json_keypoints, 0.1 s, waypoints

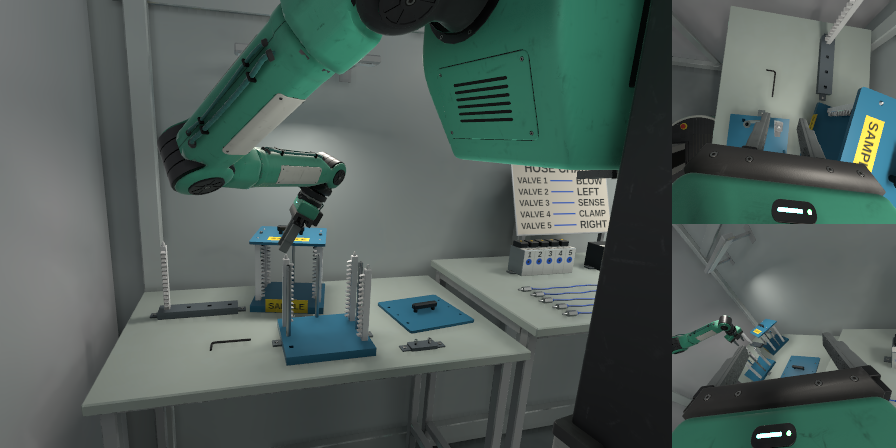R 354 -470 440, 82 56 -16, 49 -81 -32, 110. L 589 217 235, 11 47 -88, 98 -21 1, 40. Base. Camera -314 464 499, 90 -38 -22, -38 -92 3
{"right": {"points": [256.3, -536.7, 459.6, 322.3, -417.2, 461.1, 386.0, -522.7, 419.7]}, "left": {"points": [576.3, 160.8, 340.1, 618.5, 211.1, 235.2, 559.4, 223.6, 234.8]}, "base": [0.0, 0.0, 0.000]}

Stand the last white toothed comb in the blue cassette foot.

{"right": {"points": [256.2, -536.2, 459.7, 322.2, -416.7, 461.2, 386.0, -522.2, 419.9]}, "left": {"points": [584.1, 188.3, 352.8, 633.2, 232.0, 248.0, 576.5, 252.9, 247.6]}, "base": [-0.2, -0.6, -0.001]}
